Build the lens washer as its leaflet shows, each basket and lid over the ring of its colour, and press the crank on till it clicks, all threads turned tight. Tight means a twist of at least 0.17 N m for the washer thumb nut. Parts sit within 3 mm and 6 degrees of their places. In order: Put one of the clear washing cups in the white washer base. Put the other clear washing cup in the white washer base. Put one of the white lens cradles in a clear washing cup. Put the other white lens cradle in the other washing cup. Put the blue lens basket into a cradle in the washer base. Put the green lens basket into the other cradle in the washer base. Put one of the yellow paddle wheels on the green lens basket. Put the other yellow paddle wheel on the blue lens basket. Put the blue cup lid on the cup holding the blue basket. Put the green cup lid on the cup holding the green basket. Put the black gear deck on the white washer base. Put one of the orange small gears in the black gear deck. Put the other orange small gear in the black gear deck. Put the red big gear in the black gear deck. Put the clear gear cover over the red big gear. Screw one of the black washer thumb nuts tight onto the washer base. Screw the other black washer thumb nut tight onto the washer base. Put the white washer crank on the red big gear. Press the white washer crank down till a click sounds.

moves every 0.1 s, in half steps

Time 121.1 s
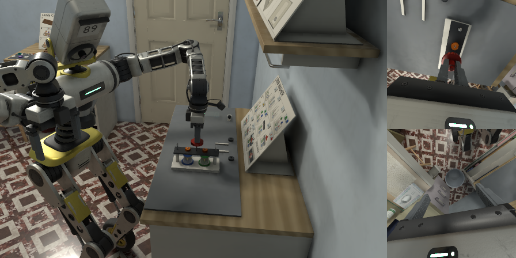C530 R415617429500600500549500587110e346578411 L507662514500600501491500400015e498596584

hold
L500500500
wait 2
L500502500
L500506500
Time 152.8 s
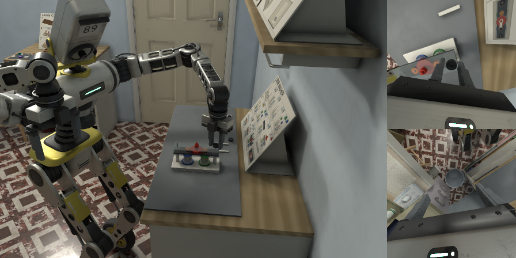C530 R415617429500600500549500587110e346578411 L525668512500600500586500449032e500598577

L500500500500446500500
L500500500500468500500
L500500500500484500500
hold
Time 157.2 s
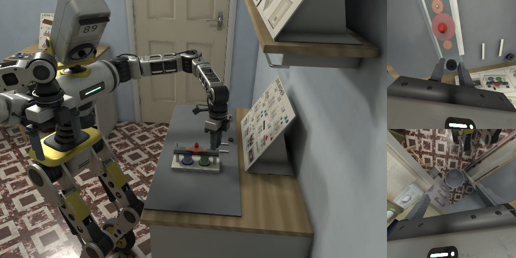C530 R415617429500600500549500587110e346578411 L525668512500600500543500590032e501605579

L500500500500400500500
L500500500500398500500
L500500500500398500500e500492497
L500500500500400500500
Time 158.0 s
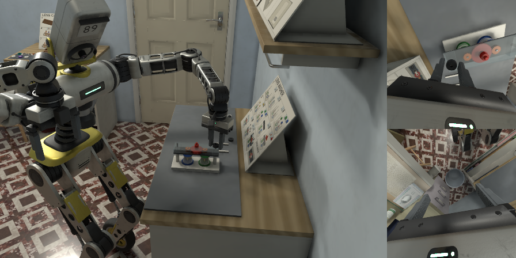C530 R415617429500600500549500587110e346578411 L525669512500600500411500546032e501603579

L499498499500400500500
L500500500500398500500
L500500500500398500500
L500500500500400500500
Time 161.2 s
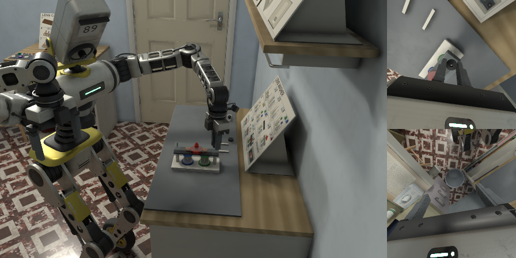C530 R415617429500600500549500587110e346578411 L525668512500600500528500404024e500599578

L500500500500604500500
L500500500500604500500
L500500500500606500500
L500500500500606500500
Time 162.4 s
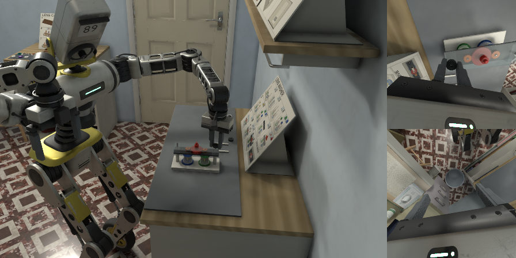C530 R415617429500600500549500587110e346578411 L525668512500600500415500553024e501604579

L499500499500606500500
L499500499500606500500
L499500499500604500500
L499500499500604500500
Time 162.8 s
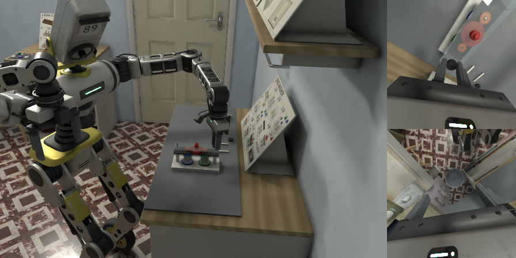C530 R415617429500600500549500587110e346578411 L525669512500600500480500598024e501604579

L499500499500606500500
L499500499500606500500e500500500
L499500499500604500500
L499500499500598500500
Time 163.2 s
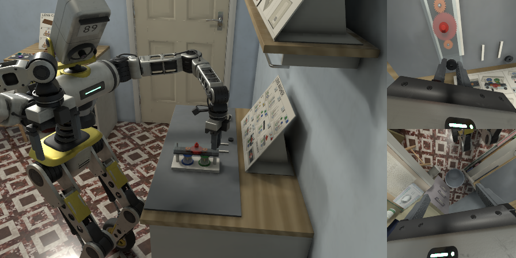C530 R415617429500600500549500587110e346577411 L525669512500600500556500583024e501605579

L500500500500560500500
L500500500500520500500
hold
hold
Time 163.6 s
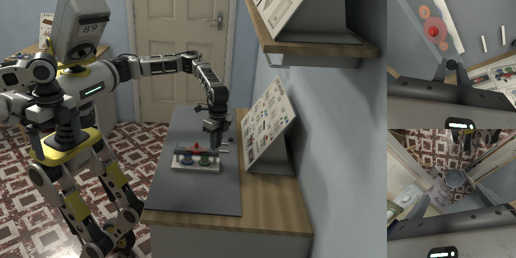C530 R415617429500600500549500587110e346577411 L525669512500600500570500572024e501606579

L500500500500458500510
L500500500500414500508
L500500500500400500500e500492497
L500500500500400500500
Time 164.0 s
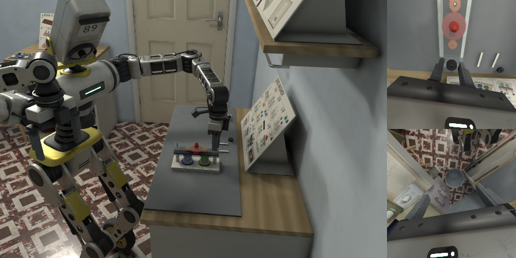C530 R415617429500600500549500587110e346577411 L525669512500600500516500599034e501605579

L500498500500398500500
L500500500500398500500
L500500500500400500500
L500500500500400500500e500494497
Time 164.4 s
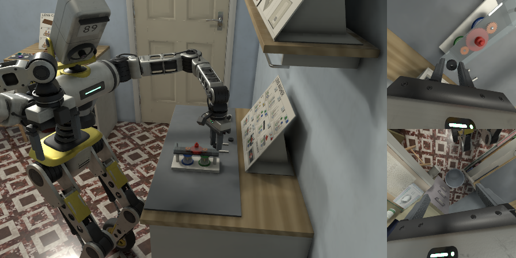C530 R415617429500600500549500587110e346577411 L525668512500600500443500582032e501605579

L500500500500400500500
L500500500500400500500
L500500500500400500500
L500500500500398500500e499488499
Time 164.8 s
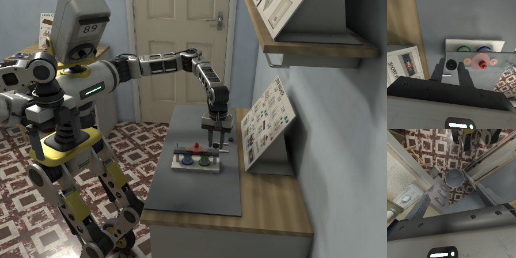C530 R415617429500600500549500587110e346578411 L525669512500600500402500519032e501604579

L500500500500398500500
L500500500501400499500
L500500500500400500500
L500500500500400500500
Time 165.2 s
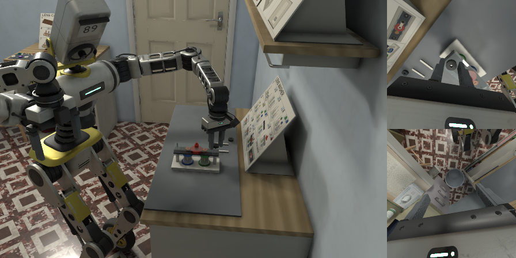C530 R415617429500600500549500587110e346578411 L525669512500600500417500444032e500602578

L500500500500400500500
L499500499500400500500
L500500500500400500500e499488499
L500500500501400499500
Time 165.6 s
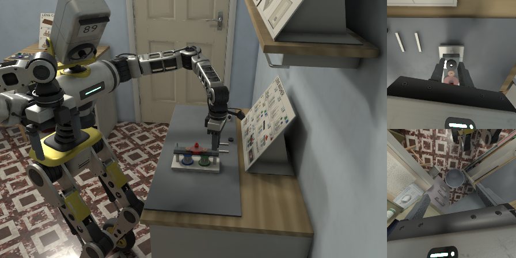C530 R415617429500600500549500587110e346578411 L525669512500600500479500402032e500601578

L500500500501398499500
L500500500500398500500
L500500500500400500500
L500500500500400500500
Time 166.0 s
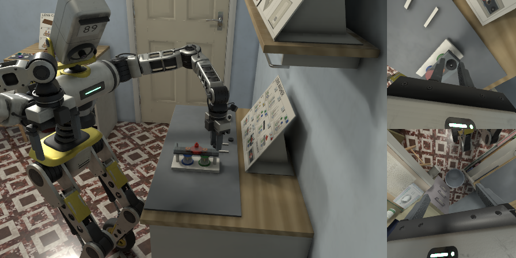C530 R415617429500600500549500587110e346578411 L525669512500600500553500415032e500600578

L500500500500400500500e498488496
L500500500500404500500
L500498500500422500500
L500500500500446500500
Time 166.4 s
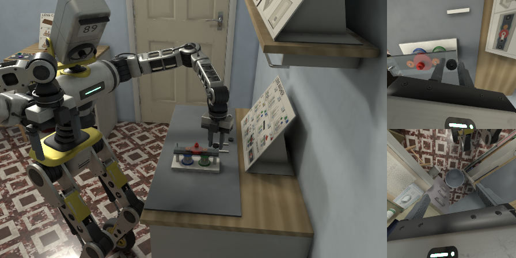C530 R415617429500600500549500587110e346578411 L525668512500600500594500465032e500598577

L500500500500470500500
L500500500500484500500
hold
hold
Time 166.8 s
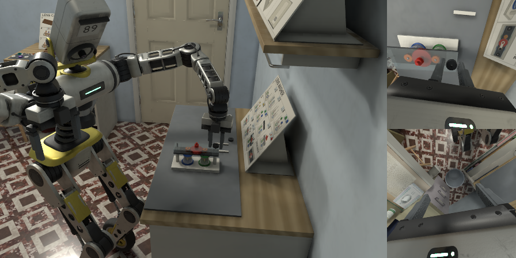C530 R415617429500600500549500587110e346578411 L525669512500600500597500476032e500597577

L500500500500500500468
hold
hold
hold
L500500500500508500500
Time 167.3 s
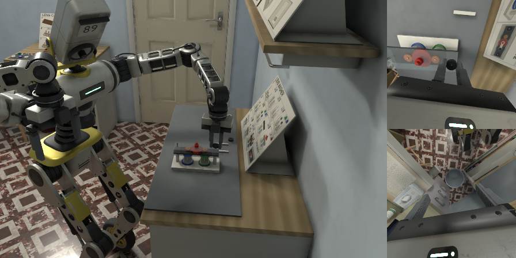C530 R415617429500600500549500587110e346578411 L525669512500600500597500476024e500597577

L500500500500546500500
L500500500500582500500
L500500500500574500500
L500500500500550500500
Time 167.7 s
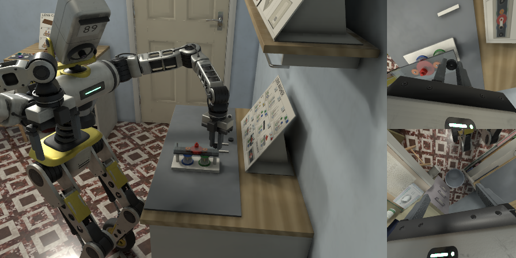C530 R415617429500600500549500587110e346578411 L525669512500600500577500436024e500599578

L500500500500538500500
L500500500500534500500
L500500500500534500500
L500500500500540500500
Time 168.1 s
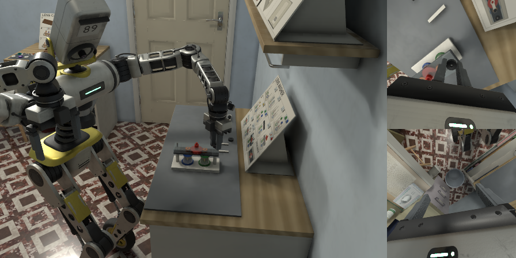C530 R415617429500600500549500587110e346578411 L525669512500600500556500417024e500600578

L500500500500566500500e499496501
L500500500500588500500
L500500500500574500500
L500500500500550500500
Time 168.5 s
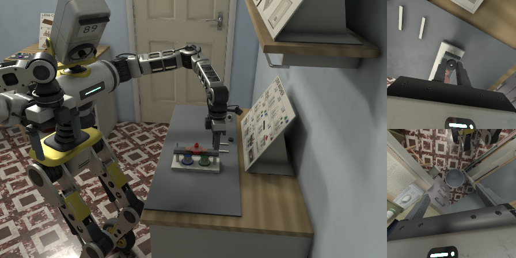C530 R415617429500600500549500587110e346578411 L525669512500600500505500400024e500600578

L500500500500538500500
L500500500500534500500
L500500500500534500500
L500500500500540500500
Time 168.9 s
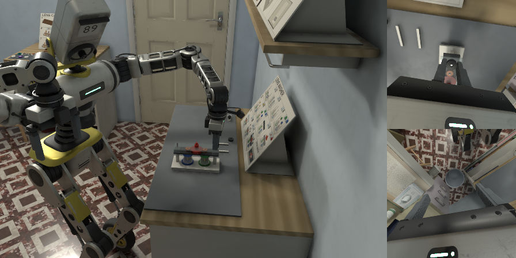C530 R415617429500600500549500587110e346578411 L525669512500600500477500403024e500601578

L500500500500566500500
L500500500500592500500
L500500500500604500500
L500500500500608500500e501500496
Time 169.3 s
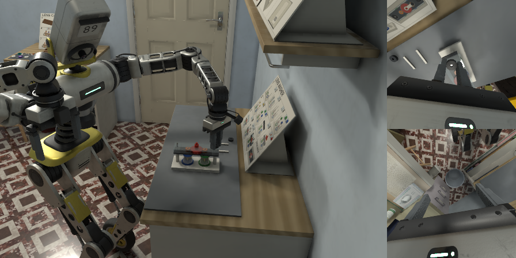C530 R415617429500600500549500587110e346578411 L525669512500600500424500435024e500602579

L500500500500608500500
L499500499500602500500
L499500499501576501500
L499500499501550501500
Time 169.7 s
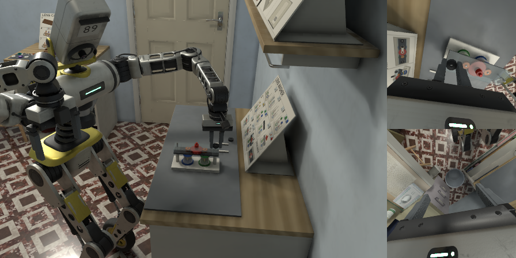C530 R415617429500600500549500587110e346578411 L525669512500600500400500502024e501603579

L499500499500538500500
L499500499499536501500
L499500499499536501500
L499500499500540500500
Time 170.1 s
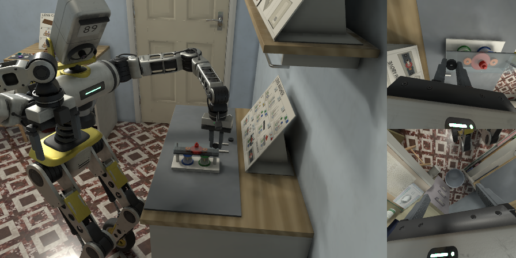C530 R415617429500600500549500587110e346578411 L525669512500600500405500530024e501603579

L499500499500564500500
L499500499499592501500
L499500499499604501500e500500500
L499500499500606500500
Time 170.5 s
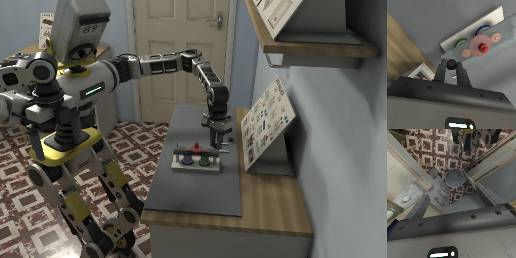C530 R415617429500600500549500587110e346578411 L525669512500600500441500581024e501604579

L499500499500608500500
L499500499501608501500
L499500499501608501500
L500500500499602501500
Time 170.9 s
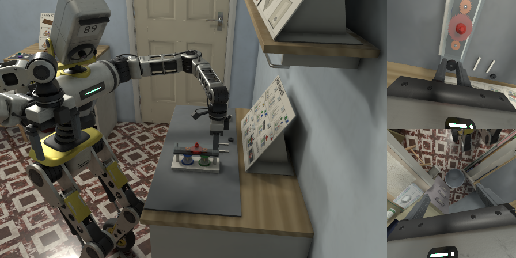C530 R415617429500600500549500587110e346578411 L525669512500600501519499598023e501605579

L501500499499578501500e500500500
L501500499500552500500
L500500500500488500500
hold
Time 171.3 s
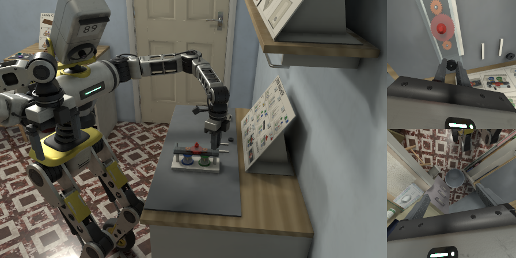C530 R415617429500600500549500587110e346578411 L525669512500600501553500585022e501605579

hold
hold
hold
L500500500499516499500
L500500500499532499500
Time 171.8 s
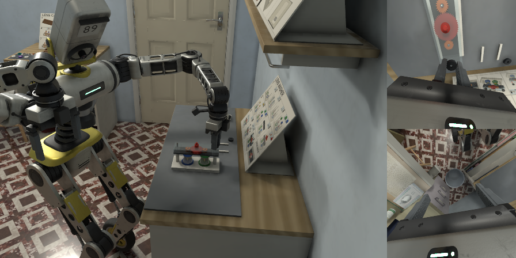C530 R415617429500600500549500587110e346578411 L525669512500600500547500588022e501606579

L500500500500528500500
L500500500500512500500
hold
hold
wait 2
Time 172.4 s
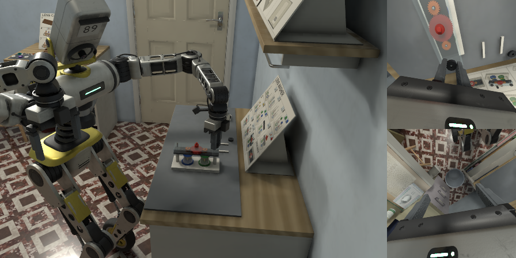C530 R415617429500600500549500587110e346578411 L525669512500600500557500582022e501606579

hold
hold
L499500501500520500500
L499500501500536500500
L499500501500528500500
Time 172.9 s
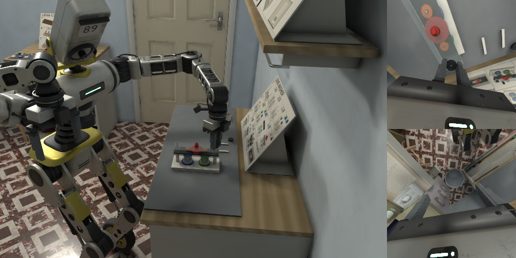C530 R415617429500600500549500587110e346578411 L525669512500600500568500573022e501606580

hold
hold
L500500500500504500516
hold
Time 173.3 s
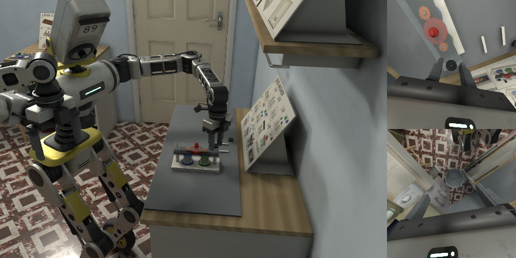C530 R415617429500600500549500587110e346578411 L525669512500600500570500572038e501606580

hold
hold
L500498500
L500484500500498500500
L502468504500492500500
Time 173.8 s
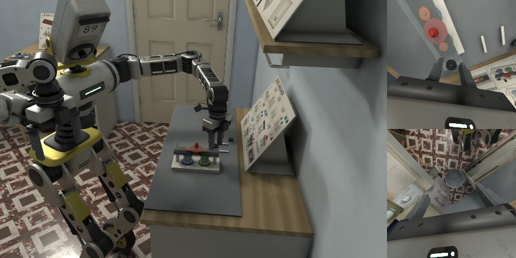C530 R415617429500600500549500587110e346578411 L525667512500600500570500571038e501606580

L507458518500472500500
L515460536500450500503
L522482552500434500500
L527510562500422500500
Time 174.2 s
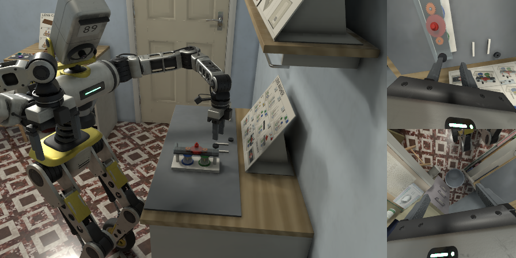C530 R415617429500600500549500587110e346578411 L528660519500600500542500591041e499603586

L527524562500418500500
L525526557500416500500
L524524553500416500500e491506530
L522524552500416500500e491502527
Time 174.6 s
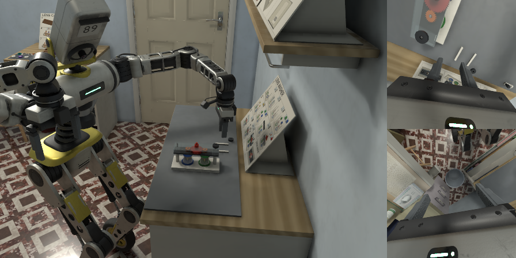C530 R415617429500600500549500587110e346578411 L534666532500600500479500598041e497605594

L522522552500416500500
L521524553500416500500
L524524553500416500500
L525524555500418500500
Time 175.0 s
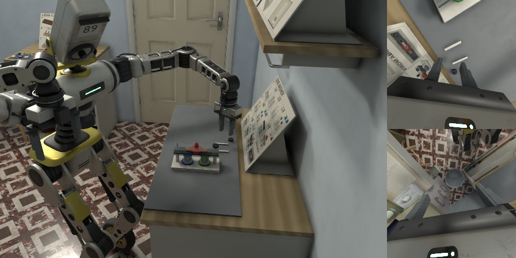C530 R415617429500600500549500587110e346578411 L539671544500600500424500565041e494607601

L525528560500418500500
L525532563500418500500
L527538559500428500500
L524544550501442499500e495510509
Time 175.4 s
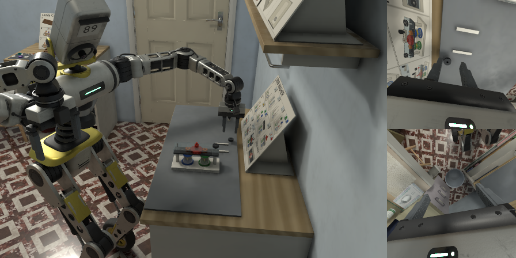C530 R415617429500600500549500587110e346578411 L545678557500600500400500510041e492610605

L513538532501468499500e499506504
L505526513500490500500
L500514503
hold
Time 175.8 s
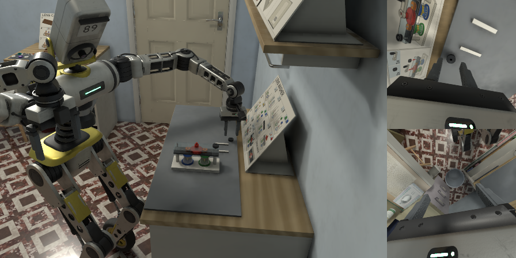C530 R415617429500600500549500587110e346577411 L546684562500600500400500495041e492612606

hold
hold
L503504500500480500500
L503512500500464500500
L503524500500472500500
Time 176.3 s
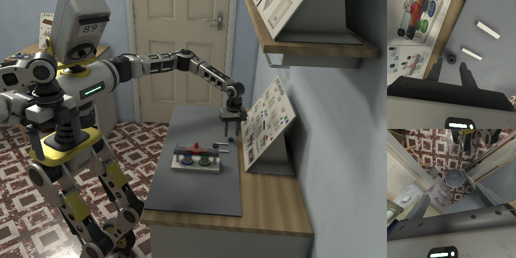C530 R415617429500600500549500587110e346577411 L547686562500600500402500481041e492612605

L500530500500488500500
L500526500500496500500
L500516500
L500510500
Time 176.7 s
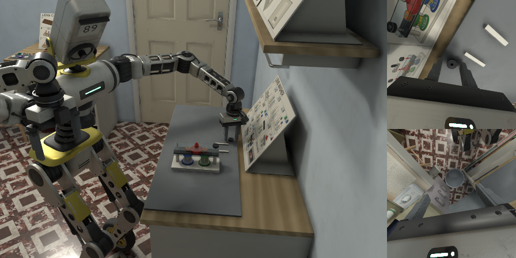C530 R415617429500600500549500587110e346577411 L547691562500600500403500475041e493614604

L500506500500500500460
hold
hold
hold
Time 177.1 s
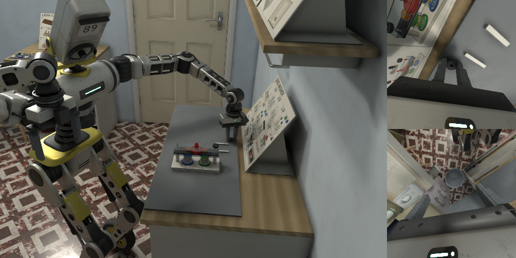C530 R415617429500600500549500587110e346577411 L547692562500600500403500475024e493614604

L500500500
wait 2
L497486497500496500500
L491470495500490500500
L474450481499470499500
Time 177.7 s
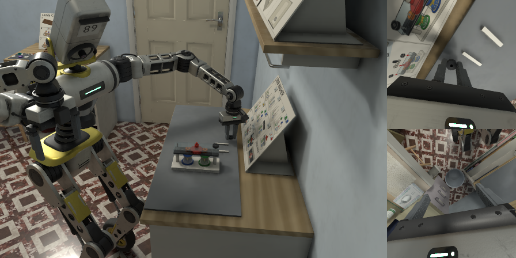C530 R415617429500600500549500587110e346577411 L545687561500600500405500469024e492613605

L455438463500448500500
L441442452500432500500
L432456446500424500500e496478504
L432466446501420501500
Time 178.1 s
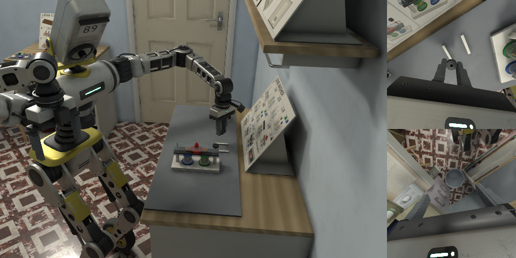C530 R415617429500600500549500587110e346578411 L532676550501600500434501425024e490609608

L435472449500418503500
L437476450499418501500
L438476452500418500500
L439476450500418500500
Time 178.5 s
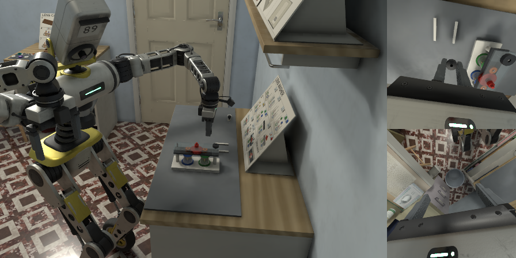C530 R415617429500600500549500587110e346578411 L518670539501600501490501400024e491606606

L438476449499418501500e511482477
L437476448499418501500e513478469
L432474446500418500500
L427474444500420500500
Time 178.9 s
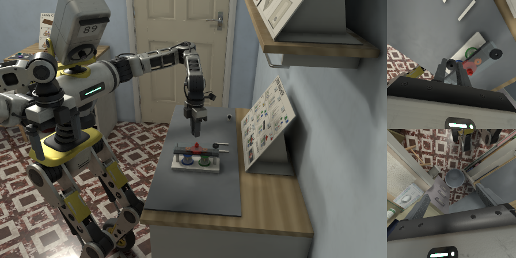C530 R415617429500600500549500587110e346578411 L503664527501600500550500413024e494602600

L425476439499424501500
L431486445499440501500
L442498456500458500500
L464508471499478501500
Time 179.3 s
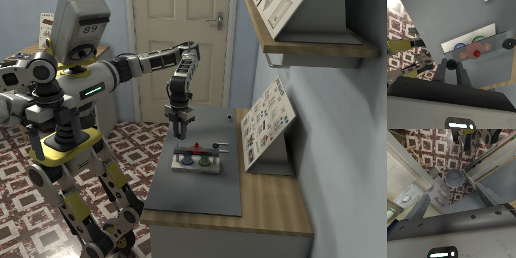C530 R415617429500600500549500587110e346578411 L489662516501600501580500440024e498599588

L483514486
L494510494
L499504499
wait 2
L500502500
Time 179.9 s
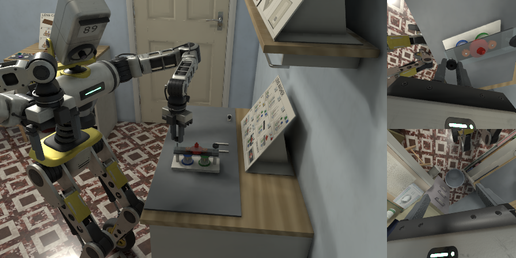C530 R415617429500600500549500587110e346578411 L488664515500600500580500440024e499600586

L500504500
L500508500
L500510500
L500510500e500496497
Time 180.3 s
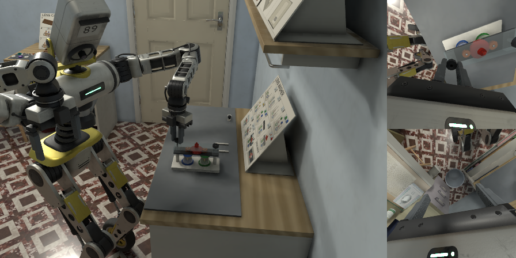C530 R415617429500600500549500587110e346578411 L488665515500600500580500440024e499600586

L500510500
L500510500
L500510500
hold
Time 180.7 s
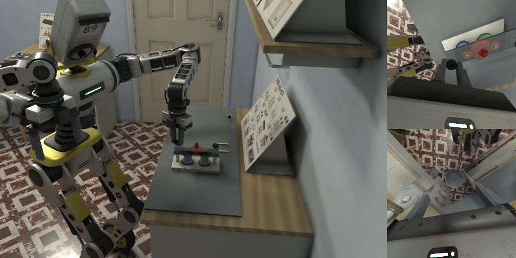C530 R415617429500600500549500587110e346578411 L488668515500600500580500440024e499600585

hold
L500500500501544499500
L500500500501590499500
L500500500500606500500
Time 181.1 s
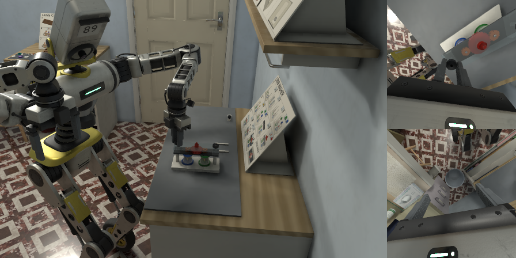C530 R415617429500600500549500587110e346578411 L488668515500600500556500417024e499601585

L500500500500608500500e500502500
L500500500500608500500
L500500500500606500500
L500500500500606500500
